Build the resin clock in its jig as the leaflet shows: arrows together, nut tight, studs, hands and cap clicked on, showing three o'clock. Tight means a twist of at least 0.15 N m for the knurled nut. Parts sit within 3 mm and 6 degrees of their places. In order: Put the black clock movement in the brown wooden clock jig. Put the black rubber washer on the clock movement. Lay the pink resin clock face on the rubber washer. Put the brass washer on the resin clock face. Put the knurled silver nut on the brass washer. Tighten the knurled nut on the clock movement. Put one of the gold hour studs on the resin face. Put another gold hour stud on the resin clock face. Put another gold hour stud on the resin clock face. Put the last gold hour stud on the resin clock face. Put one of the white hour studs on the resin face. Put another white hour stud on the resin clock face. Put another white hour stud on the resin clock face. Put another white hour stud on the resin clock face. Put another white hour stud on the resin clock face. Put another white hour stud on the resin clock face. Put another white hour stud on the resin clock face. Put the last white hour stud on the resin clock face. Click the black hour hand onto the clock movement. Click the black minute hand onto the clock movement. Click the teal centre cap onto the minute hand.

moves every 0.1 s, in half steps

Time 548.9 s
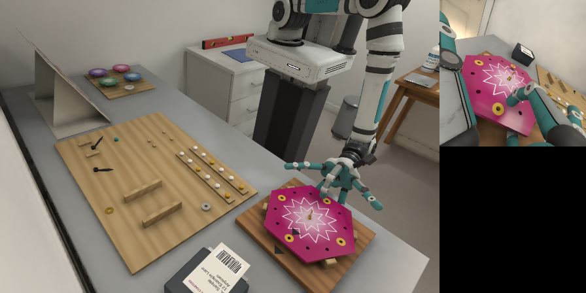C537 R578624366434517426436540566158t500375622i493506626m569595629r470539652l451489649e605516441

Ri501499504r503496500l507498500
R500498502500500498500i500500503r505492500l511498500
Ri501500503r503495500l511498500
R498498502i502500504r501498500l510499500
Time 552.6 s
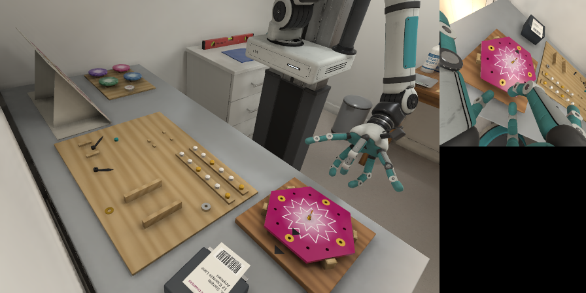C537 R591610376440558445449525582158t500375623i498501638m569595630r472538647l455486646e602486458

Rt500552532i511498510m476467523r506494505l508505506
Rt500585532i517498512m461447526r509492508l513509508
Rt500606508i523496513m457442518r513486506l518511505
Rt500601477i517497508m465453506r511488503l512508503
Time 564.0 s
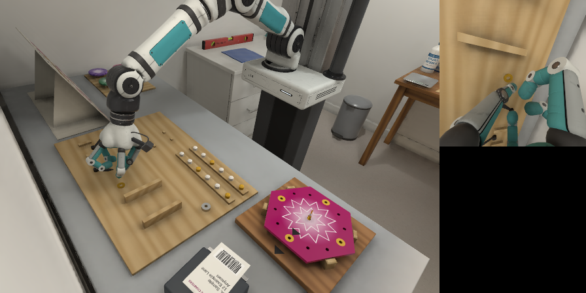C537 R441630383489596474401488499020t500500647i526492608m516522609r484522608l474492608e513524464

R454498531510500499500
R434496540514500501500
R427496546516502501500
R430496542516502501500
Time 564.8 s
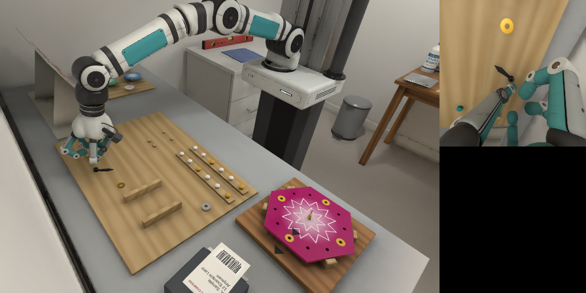C537 R420630396488599490401488498020t500500647i526492608m516522609r484522608l474492608e504540465

hold
hold
hold
R500510502
R498522502
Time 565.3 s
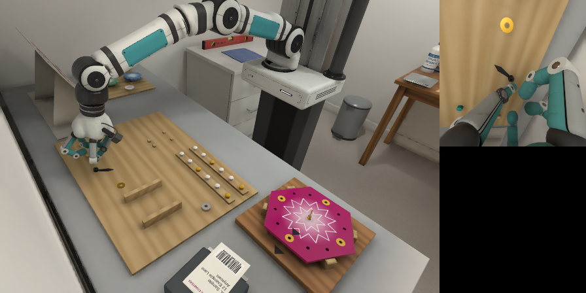C537 R420630396488599490401487498020t500500647i526492608m516522609r484522608l474492608e504540465

R496526502
R496522500
R498516502
R500510502
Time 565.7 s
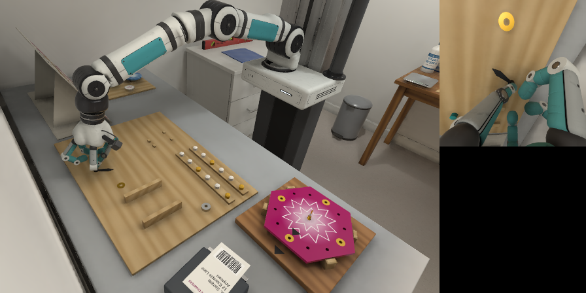C537 R419636396488599490401488498020t500500647i526492608m516522609r484522608l474492608e503544464

R502504504t500499500
R502504502
hold
hold
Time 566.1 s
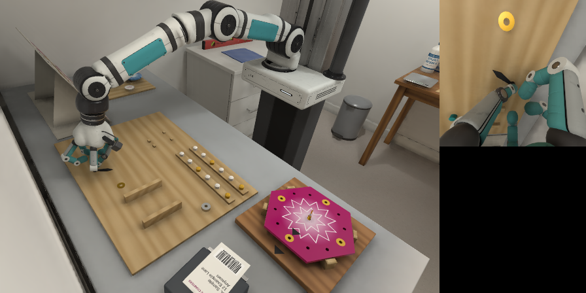C537 R419636396488599490401487498021t500502645i526492608m516522609r484522608l474492608e503544464

hold
Rt500497502
Rt500496502
R502502504
R506502508
R513500511t500495503
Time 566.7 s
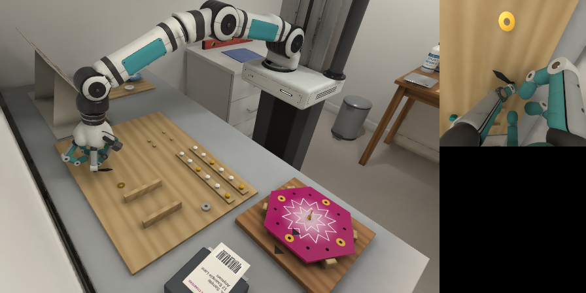C537 R420636396488599490401487498022t500502645i526492608m516522609r484522608l474492608e503544464

R519500513
R521500515
R521502515t500495503
R519500515t500495503
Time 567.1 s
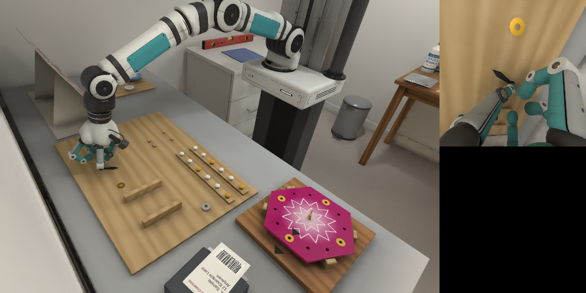C537 R423636398487599490401487498021t500501646i526492608m516522609r484522608l474492608e505537465

R515488511t500494503
R506474506
R500466502t500498500
R500470502t500503498
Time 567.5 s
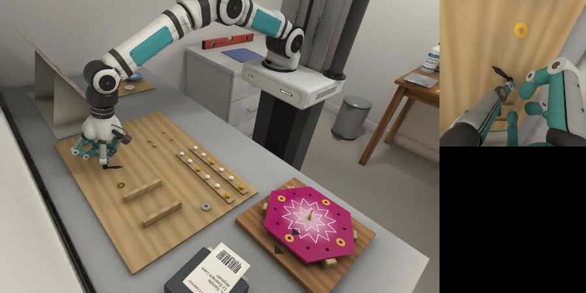C537 R425632399488599490401487498023t500496649i526492608m516522609r484522608l474492608e506533466

R502482504t500504498
hold
hold
R500498502
hold
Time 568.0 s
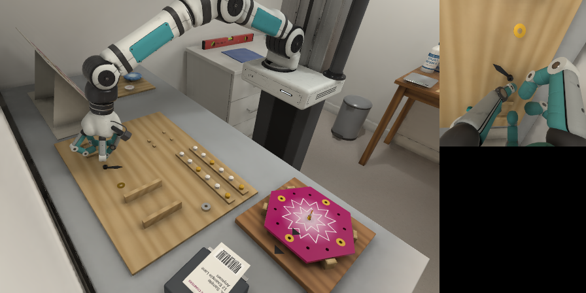C537 R425630400488599490401487498020t500500647i526492608m516522609r484522608l474492608e506532467

R494498508
R487500519502498498500
R476500533504496496500
R465500546506494496500
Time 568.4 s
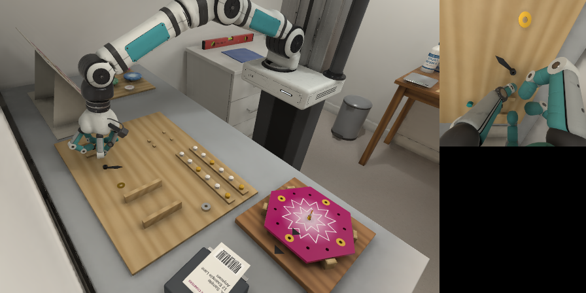C537 R421630404490599492401489496020t500500647i526492608m516522609r484522608l474492608e505533468

R451500561506494496500
R446500569506494494500
R450500565506494494500
R459500554506494496500
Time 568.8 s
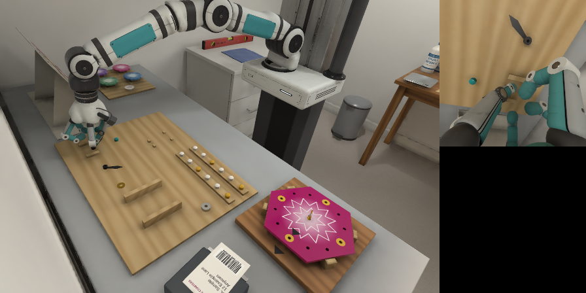C537 R411631417494600496401494491020t500500647i526492608m516522609r484522608l474492608e498540473

R472500538504494498500
R483498525
R493498512502500500500
hold
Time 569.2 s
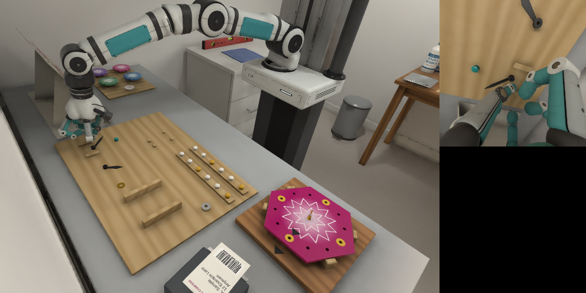C537 R407631422495600497401495489020t500500646i526492608m516522609r484522608l474492608e495544475

hold
hold
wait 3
R502498500
hold
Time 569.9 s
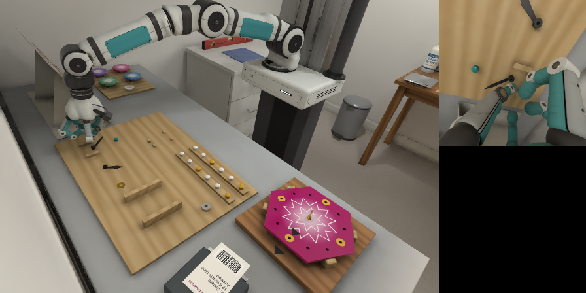C537 R407631422495600497401495489020t500500646i526492608m516522609r484522608l474492608e495545474

hold
hold
R502508504
R504518504
R504520504
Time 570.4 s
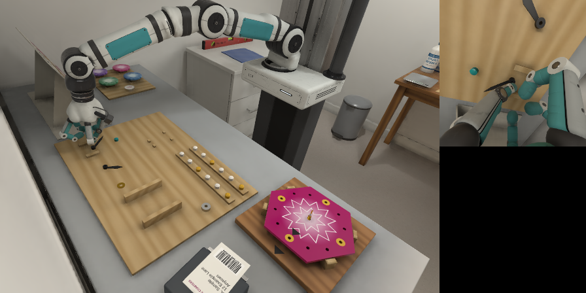C537 R407634422495600498401495489020t500500647i526492608m516522609r484522608l474492608e495546474

R502516502
R502514502
R502510502
R502504502
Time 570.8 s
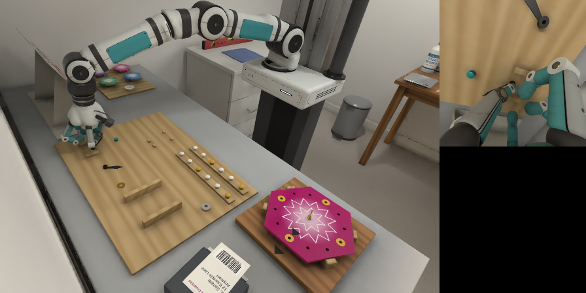C537 R407636422495600497401495489021t500501646i526492608m516522609r484522608l474492608e495547474

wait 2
Rt500498501
R504502504
R508500508
R513500511t500497502
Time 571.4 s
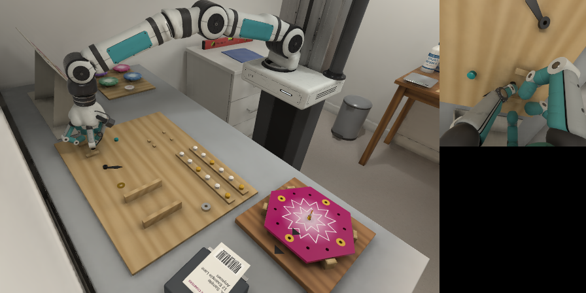C537 R408636422495600497401495489022t500502645i526492608m516522609r484522608l474492608e495546474

R517498515t500496503
R519500515t500496503
R519500515t500495503
R515492511t500496502
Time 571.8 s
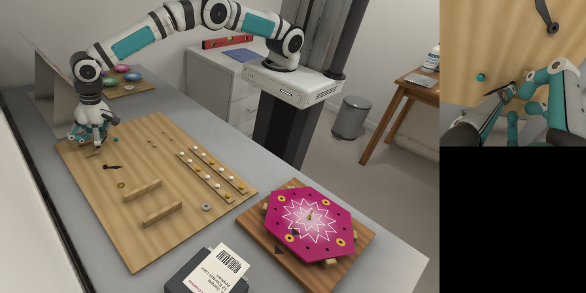C537 R411636425495600497401495489022t500502646i526492608m516522609r484522608l474492608e497539475

R508478508t500493503
R504468504t500497501
R502468502t500501499
R502478502t500503498
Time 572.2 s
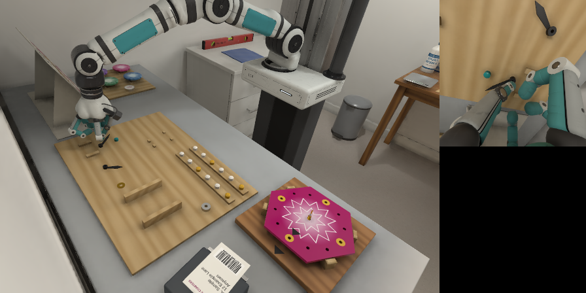C537 R412631425495600497401495489022t500497648i526492608m516522609r484522608l474492608e498534476

R500488500
hold
Rt500501500
hold
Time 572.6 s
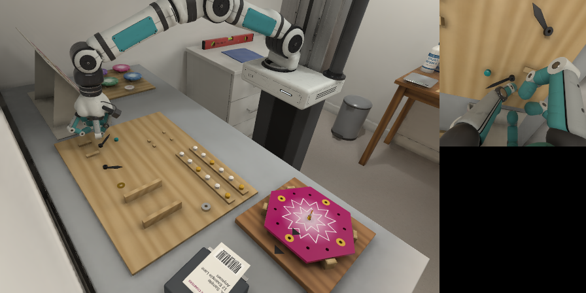C537 R412630425495600497401495489020t500500647i526492608m516522609r484522608l474492608e498534476

R506496498
R511494489500498498500
R522488471502496498500
R535482450502494496500
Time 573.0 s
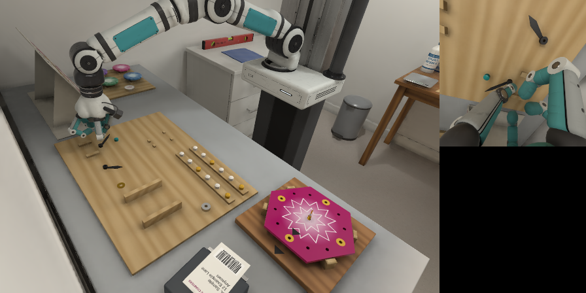C537 R415629421497600498401496487020t500500647i526492608m516522609r484522608l474492608e499534475

R544476435502492496500
R548476435504490496500
R541480444502492496500
R528486462502494498500
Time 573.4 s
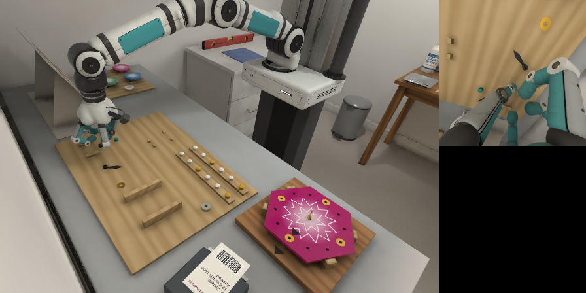C537 R424624408500600500402500481020t500500647i526492608m516522609r484522608l474492608e503536468

R515490481
hold
R502498502
hold
hold
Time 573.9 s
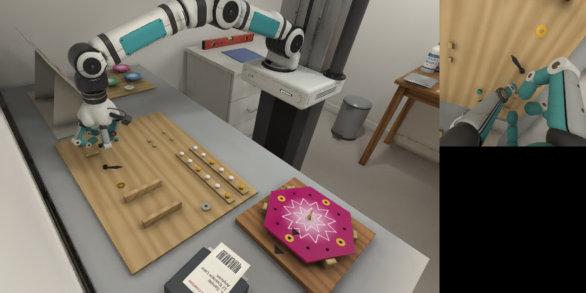C537 R426624406500600500402500480020t500500647i526492608m516522609r484522608l474492608e504536467

hold
Rt500499500i500500501
Rt500487505i506498513m502503511r498503511l494498513
Rt500457510i531490533m511516531r489516531l469490533
Rt500434506i565479530m527537537r473538537l438480532
Rt500428495i575476509m532545525r468545525l428477510
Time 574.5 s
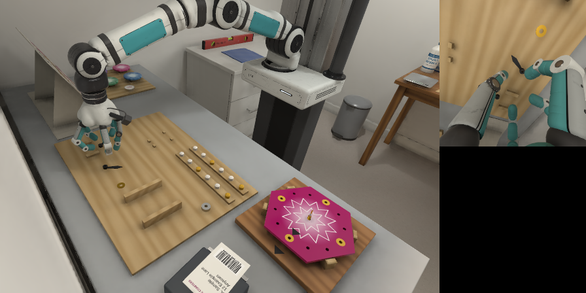C537 R426624406500600500402500480073t500460657i555482641m528538639r473538639l445482642e504536467

Ri557482489m523532509r477532509l447483491
Rt500475492i527491485m510514500l473491488
Ri510497492m505506498r495507498l490497493
Rr497504499l494498496
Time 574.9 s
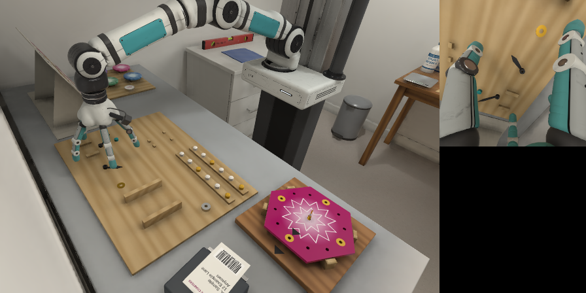C537 R426624406500600500402500480158t500411647i610464632m551570648r449570648l390464632e504536467

Rt500502499m501501499r500500499l497499497
Rt500506500m497496500r503496500
Rt500509500m495493500r505493500
Rt500510500m494492500r506492500
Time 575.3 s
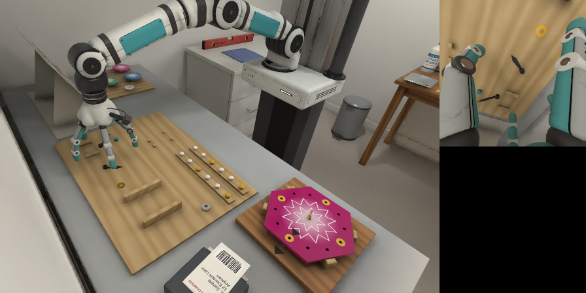C537 R426624406500600500402500480147t500418647i612464630m548566647r452566647l390464632e504536467

Rt500509499m494492499r506492499
Rt500507500m494492500r506491500
Rt500505500m494492500r506492500
Rt500506500m493491500r506491500
